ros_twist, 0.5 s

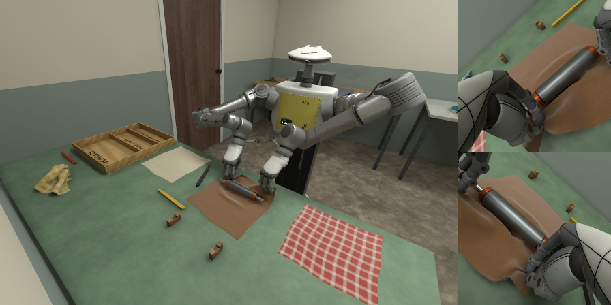R 572 -108 836, -1 0 -100, 99 11 -1, 0, tips 18 48 131, 25 62 135, 6 64 135, -11 58 132. L 585 72 869, -5 1 -100, -99 16 6, 0, tips 18 -48 133, 25 -61 135, 5 -56 134, -11 -54 132. Base. Camera 1235 318 1410, -72 -49 -50, -58 82 3

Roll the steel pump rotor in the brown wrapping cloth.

right_twist: {linear: {x: 0.002, y: 0.000, z: 0.019}, angular: {x: 0.00, y: 0.00, z: 0.00}}
right_gripper: {position: 0.000}
right_thumb: {thumb_x: 0.000, thumb_y: 0.000, thumb_z: 0.000}
right_index: {index_x: 0.000, index_y: 0.000, index_z: 0.000}
right_middle: {middle_x: 0.000, middle_y: 0.000, middle_z: 0.000}
right_ring: {ring_x: 0.000, ring_y: 0.000, ring_z: 0.000}
left_twist: {linear: {x: 0.000, y: 0.000, z: 0.000}, angular: {x: 0.00, y: 0.00, z: 0.00}}
left_gripper: {position: 0.000}
left_thumb: {thumb_x: 0.000, thumb_y: 0.000, thumb_z: 0.000}
left_index: {index_x: 0.000, index_y: 0.000, index_z: 0.000}
left_middle: {middle_x: 0.000, middle_y: 0.000, middle_z: 0.000}
left_ring: {ring_x: 0.000, ring_y: 0.000, ring_z: 0.000}
cmd_vel: {linear: {x: 0.000, y: 0.000}, angular: {z: 0.000}}
